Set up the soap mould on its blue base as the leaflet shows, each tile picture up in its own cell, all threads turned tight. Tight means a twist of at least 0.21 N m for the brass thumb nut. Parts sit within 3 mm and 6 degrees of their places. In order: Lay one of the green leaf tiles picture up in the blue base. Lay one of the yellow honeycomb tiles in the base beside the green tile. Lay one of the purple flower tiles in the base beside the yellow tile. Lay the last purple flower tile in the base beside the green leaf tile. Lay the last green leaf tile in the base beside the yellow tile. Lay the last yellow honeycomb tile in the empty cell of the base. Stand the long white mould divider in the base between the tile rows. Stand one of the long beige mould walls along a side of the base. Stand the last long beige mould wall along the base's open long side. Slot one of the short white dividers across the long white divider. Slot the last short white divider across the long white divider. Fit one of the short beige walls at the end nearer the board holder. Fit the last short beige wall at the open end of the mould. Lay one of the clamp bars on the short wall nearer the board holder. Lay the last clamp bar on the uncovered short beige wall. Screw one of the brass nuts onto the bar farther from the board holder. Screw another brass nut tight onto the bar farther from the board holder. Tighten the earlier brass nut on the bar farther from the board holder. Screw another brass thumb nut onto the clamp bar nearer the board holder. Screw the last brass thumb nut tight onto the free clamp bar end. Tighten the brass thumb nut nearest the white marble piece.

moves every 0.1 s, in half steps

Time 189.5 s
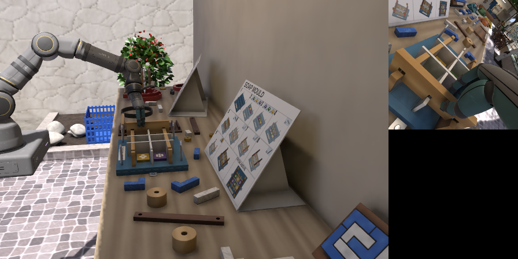C518 R450599565506600500519499402008t513529605i518549606m503549605e367529572

R502508498
R502510498
R502510498500500500500
R500512498
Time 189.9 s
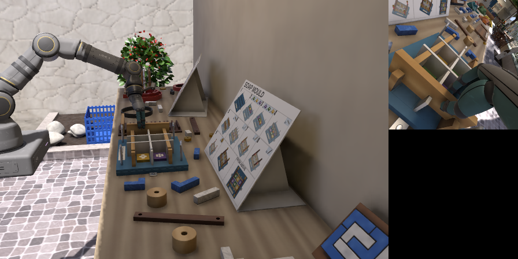C518 R450601565506600501519500402008t513529605i518549606m503549605e367530572

R500512498
R500514498
R500514500
R500514500
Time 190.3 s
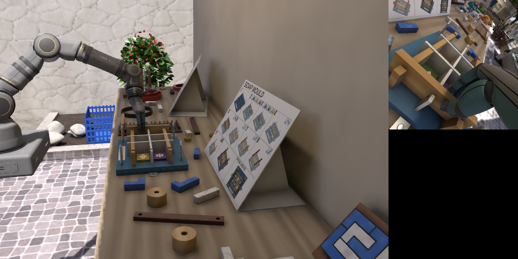C518 R450604565506600501519500402008t513529605i518549606m503549605e368531573

R500514498
R502514498
R502514498
R500510498
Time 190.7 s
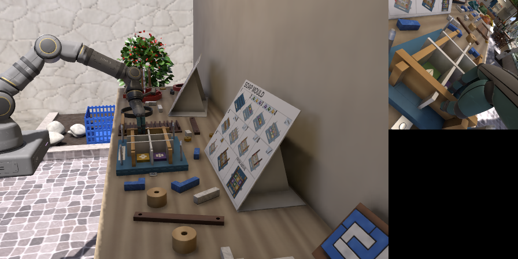C518 R450606565506600501519500402008t513529605i518549606m503549605e368532573

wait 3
Rt499501500i500499500m501500500
Ri500499500m500499500
Rt500499500i500501500m500501500
hold
Rt500499500i500502500m500502500
R502500500t500498500i500503500m500503500
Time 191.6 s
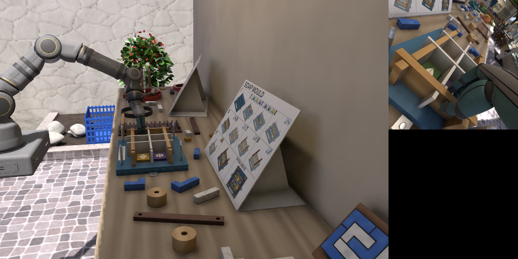C518 R450607565506600501519500402011t512527605i518551606m503551605e368532573

Rt500495500i500506500m500505500
Rt500496500i500504500
hold
R500500498
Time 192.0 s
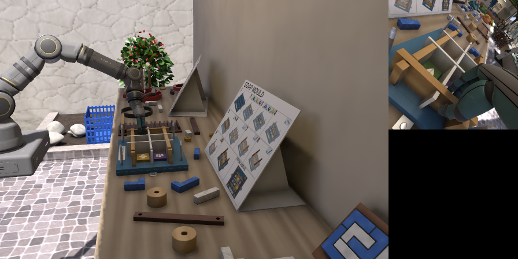C518 R450607565506600501519500402020t512523605i518555606m503555605e368532573

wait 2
R500496498
R500478500
R498456502500496500500
R492440512498484500500
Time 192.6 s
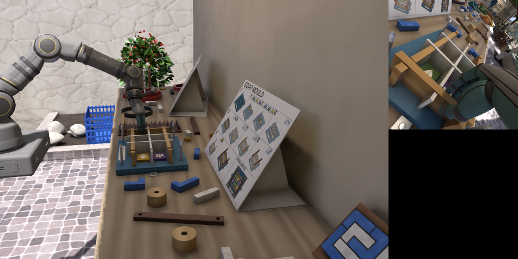C518 R450604565506600501519500402020t512523605i518555606m503556605e367531573

R485438524498472500500
R477456534498462502500
R474478538498456502500
R474494540497454503500
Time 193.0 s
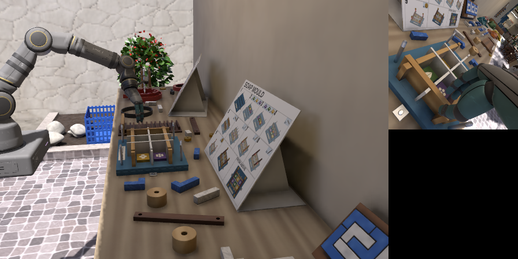C518 R447596570505600501538499408020t512523605i518555606m503556605e361524571

R474498542496454501500
R474498542498454500500
R474500540498454502500
R474500540498454502500
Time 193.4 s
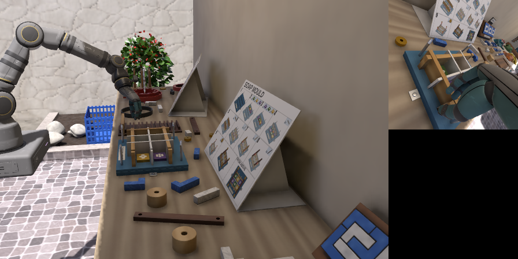C518 R442595578504600500562497422020t512523605i518555606m503556605e354519569

R474500540498454502500
R474500540498454502500
R474500540498454502500
R474498540498454502500
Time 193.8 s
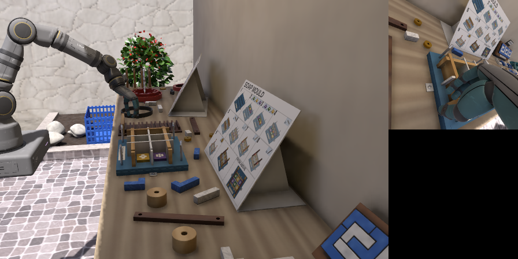C518 R437596585503600500581497442020t512523605i518555606m503556605e349516565

R474498540500454502500
R474498540500454502500
R474500540500454502500
R474500540498454502500
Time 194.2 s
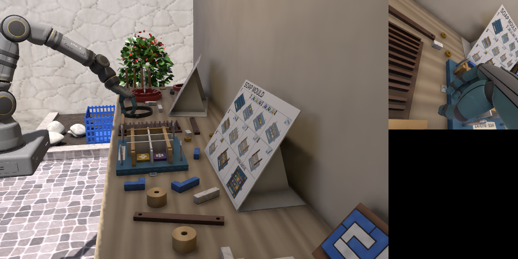C518 R432595592502600500594498467020t512523605i518555606m503556605e346514562

R474500540498454502500
R474500540500454502500
R476498540500456502500
R476498538500456502500
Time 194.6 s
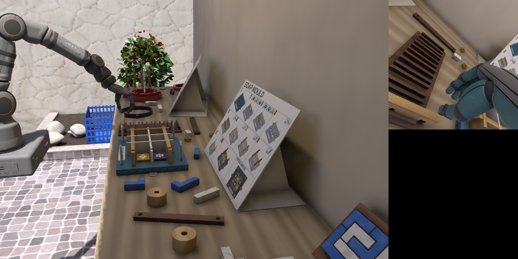C518 R427596599501600500600499494020t512523605i518555606m503556605e344512559

R477498536500460502500
R482500529500466502500
R488500521500476500500
R494500511500486500500
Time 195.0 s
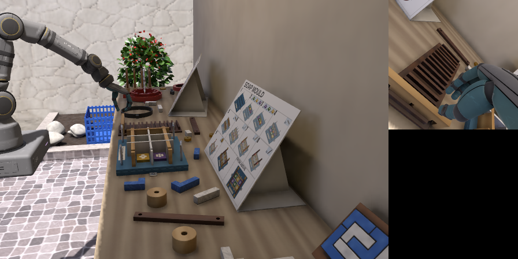C518 R424595605500600500599500515020t512523605i518555606m503556605e343512557

hold
hold
hold
R500516498m500501500
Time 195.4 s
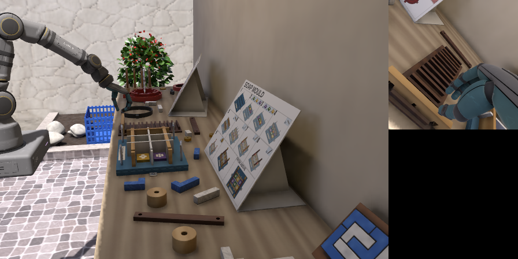C518 R423596606500600500598500518020t512523605i518555606m503556605e343512557

R500534498
R500556498502500502500
R502564498
R502560498
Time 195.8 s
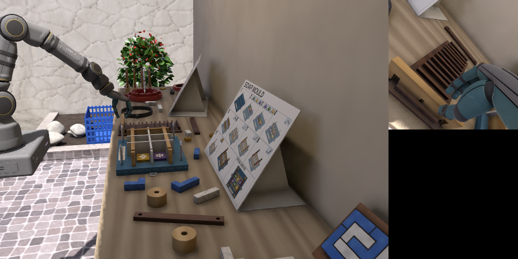C518 R423605606500600501598500518021t512522605i518555606m503556605e345513560

R500548500
R500528498
hold
R502502498
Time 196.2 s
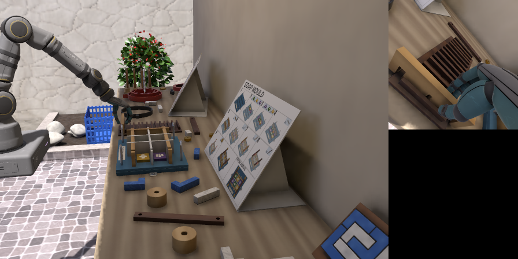C518 R423610606500600501598500518021t512522605i518555606m503556605e347515564

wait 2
Rt501507500i500493500m500493500
hold
Rm500494500
Ri500498499
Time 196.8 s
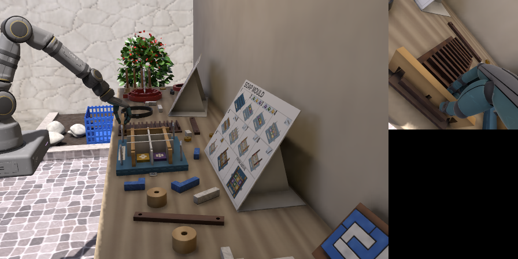C518 R423610606500600501598500518010t513527605i518550606m503550606e347515564

Rt500504499i500498499m500498500
Rt500506498i500498498m500497499
Rt501507497i500497498
Rt500508496i500496498m501496498
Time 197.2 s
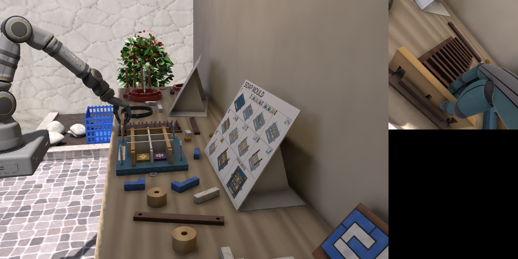C518 R423610606500600501598500518008t513529604i518550605m503550606e347515564

Rt500509496i500495498m501495497
Ri500494499
hold
hold
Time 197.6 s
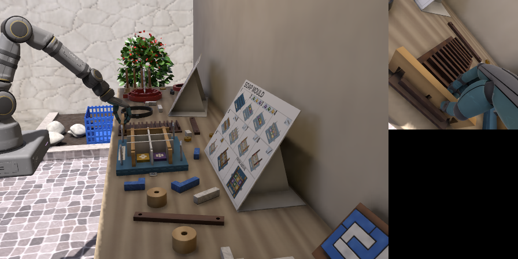C518 R423610606500600501598500518008t513528604i518549605m504549605e347515564

R500476500
R500450498
R502414498500502500500
R504390491500504500500
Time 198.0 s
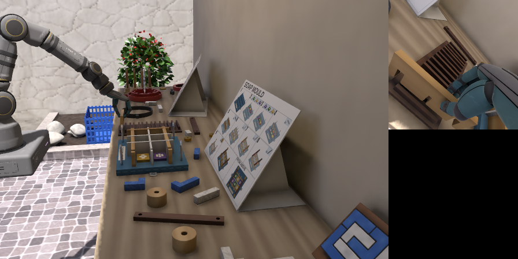C518 R423601606500600501598500517008t513528604i518549605m504549605e345513560

R509376477500510500500
R515378458500520502500
R524404431500532502500
R533438415500540500500
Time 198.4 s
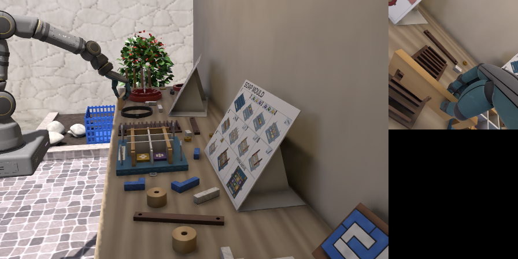C518 R426581598500600501600500504008t513528604i518549605m504549605e339510551

R538472404498546500500
R540494401498548500500
R538506402498548500500
R538510402500548500500
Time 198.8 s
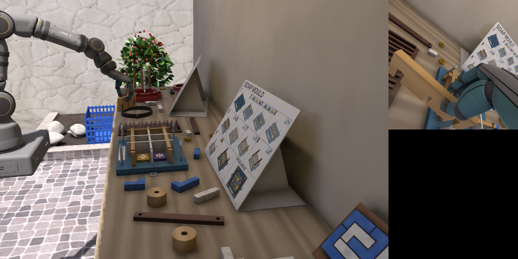C518 R433580581500600500597501476008t513528604i518549605m504549605e340510550

R538512400500548500500
R538512400500548500500
R538510400498548500500
R538510402498548500500
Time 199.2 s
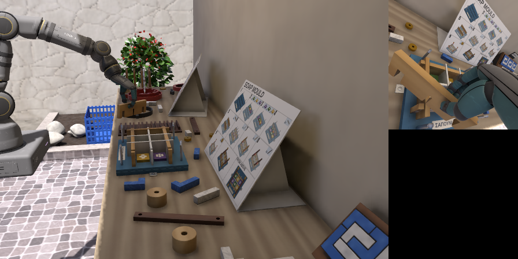C518 R439582564499600500586501449008t513528604i518549605m504549605e344511551

R538510402500548500500
R538510402500548500500
R538510402500546498500
R538510402498546498500
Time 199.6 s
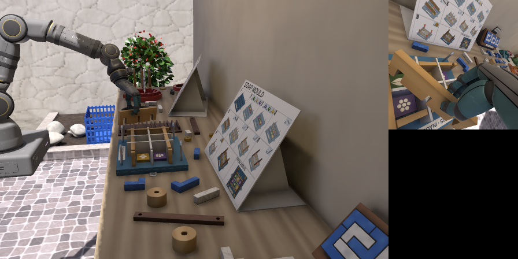C518 R446584547500600501568501427008t513528604i518549605m504549605e351513554

R538510402498546498500
R538510402500548500500e561534517
R538510402500548500500e566538512
R538510402500548500500
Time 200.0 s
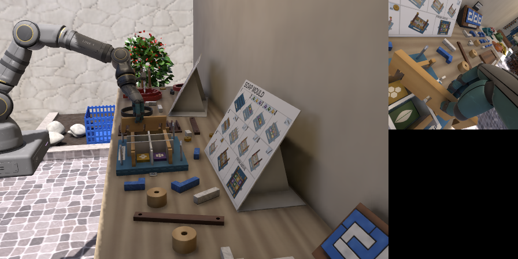C518 R453586530499600500545501411008t513528604i518549605m504549605e361519556

R537510404500546500500
R534510411500542500500
R527506429500534498500
R520504449498524498500
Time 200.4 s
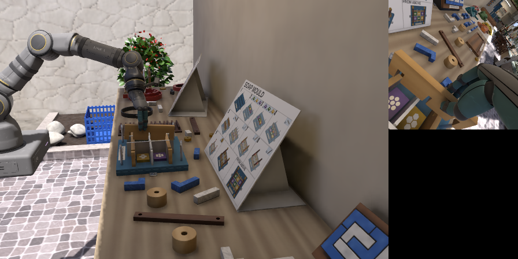C518 R459587516499600501522501402008t513528604i518549605m504549605e373527554

R510502471498514498500
hold
R501500496500502500500
hold
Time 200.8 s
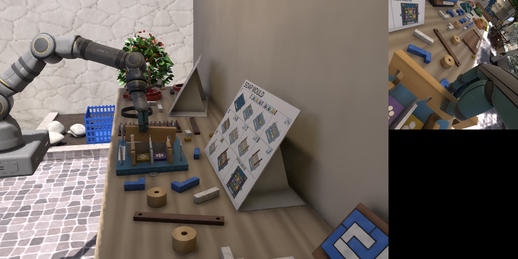C518 R460587513500600500517500402008t513528604i518549605m504549605e376529554

hold
hold
R500504500499500496500
R500508498499500494500
R498512498496500493500
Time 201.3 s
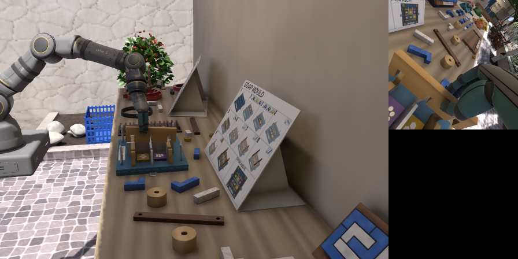C518 R460588513501600500517499402008t513528604i518549605m504549605e376529554

R498512498496498493500
R498514500496498493500
R498514500498498492500
R498514498498500492500
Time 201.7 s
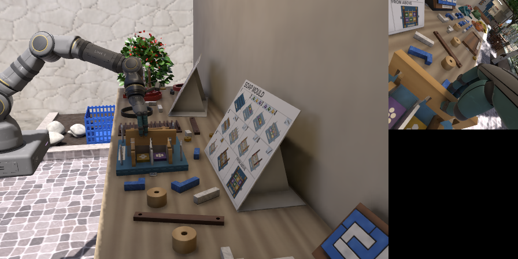C518 R459591513506600498518497402008t513528604i518549605m504549605e374528555

R498512500498500492500
R498512500497500495500
R498514498497500497500
R500514498
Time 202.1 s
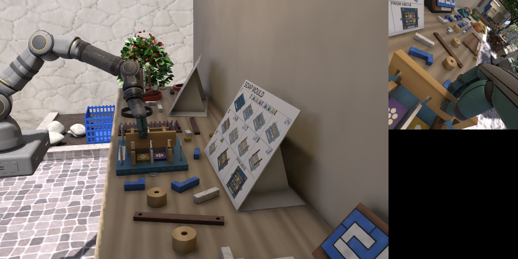C518 R459593513509599496518495402008t513528604i518549605m504549605e373527556

R500514500
R500514500
R500514500
R500512500
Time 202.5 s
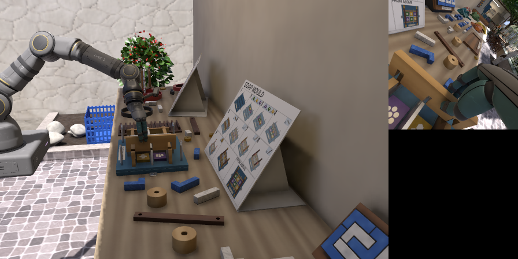C518 R459596513510599496518494402008t513528604i518549605m504549605e374528557

R500512500
R500512500
R500514498
R500514498
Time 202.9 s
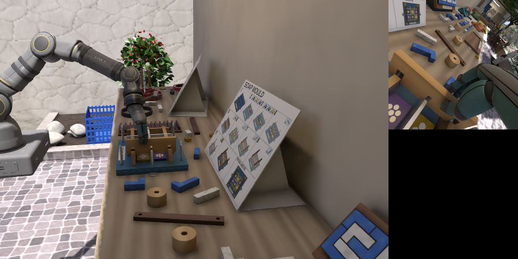C518 R459598513510599496518494402008t513528604i518549605m504549605e374529557

hold
hold
hold
hold
R500500500502500498500
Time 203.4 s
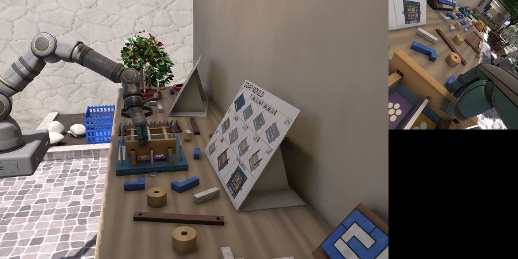C518 R459599513510599496518494402008t513528604i518549605m504549605e375529557

R500504500
R500506500
R500508500500500498500
R500508500
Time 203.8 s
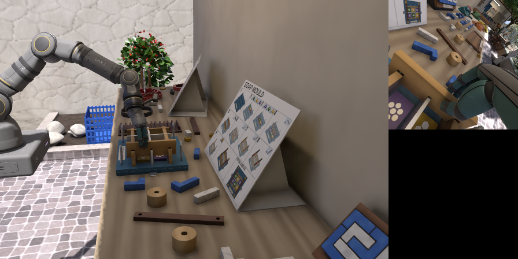C518 R459600513511599497518495402008t513528604i518549605m504549605e375529557

R500510500
R500510498
R500512498
R500512498
